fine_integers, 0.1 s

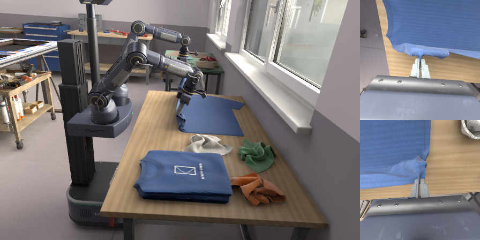R 481 -208 904, -33 0 -94, 0 -100 0, 3. L 491 270 1001, -3 0 -100, 1 -100 0, 3. Base. Camera 475 -1457 1421, 1 91 -41, 100 1 7
48133,-20804,90440,30952,68,-5225,315,49127,27003,100055,31407,143,-444,331,0,0,0

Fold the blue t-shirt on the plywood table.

49423,-20815,90241,30876,68,-5665,0,52013,27046,99573,31410,131,-445,0,1,-1,0
